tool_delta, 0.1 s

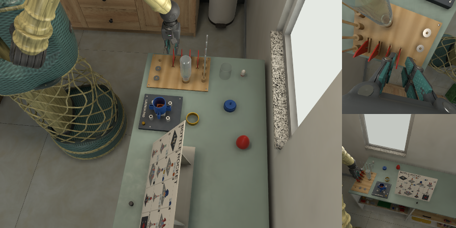R -59 1112 956, 0 100 0, -99 0 12, 26. Base. Camera 1236, -5 88 47, 100 6 0

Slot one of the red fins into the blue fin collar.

R498501511 B500500500
